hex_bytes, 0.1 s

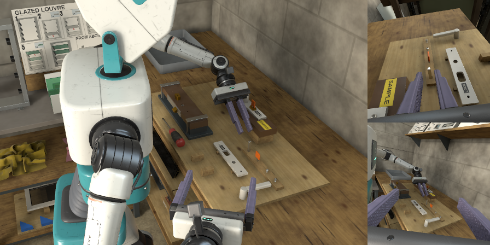R 83 621 700, 24 7 97, 97 -5 -23, 128. L 216 843 1220, 31 57 -76, -92 0 -38, 26. Base. Camera 933, 0 56 83, 100 0 0

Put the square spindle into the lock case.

80080080080080080000080180087A800800800CCC800800800
